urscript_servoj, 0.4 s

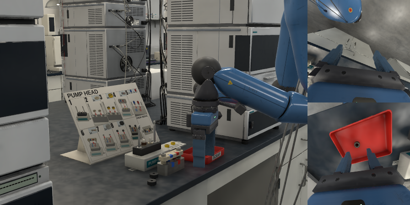R joints 10 -2 96 0 -93 10, 418 -278 52, 1 0 -100, 35 94 0, 48. L joints 21 -23 138 0 -115 -21, 263 287 182, 0 0 -100, 0 100 0, 94. Torso joints 791. Base. Camera 16 1274 506, 36 -92 -18, -93 -37 0
servoj([0.1832, -0.0361, 1.6736, -0.0004, -1.6300, 0.1732]) # right
rq_move(125) # right
servoj([0.3728, -0.4002, 2.4019, 0.0015, -1.9988, -0.3715]) # left
rq_move(0) # left
set_torso([0.791])
set_base([0.000, 0.000, 0.0000])

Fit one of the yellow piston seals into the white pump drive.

servoj([0.1996, 0.2269, 1.3747, 0.0042, -1.6005, 0.3982]) # right
servoj([0.3754, -0.4024, 2.4040, 0.0021, -1.9979, -0.3739]) # left
set_base([0.000, 0.000, -0.0001])
